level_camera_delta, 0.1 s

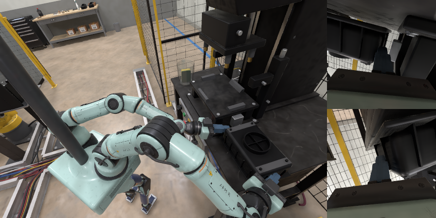R 306 572 204, 75 36 56, -56 -12 82, 0. L 210 573 426, 98 20 0, -1 6 100, 0. Camera 628, -9 69 72, 99 14 0

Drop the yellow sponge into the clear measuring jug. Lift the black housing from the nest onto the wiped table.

R497515519503494500500 L501516482499505500500
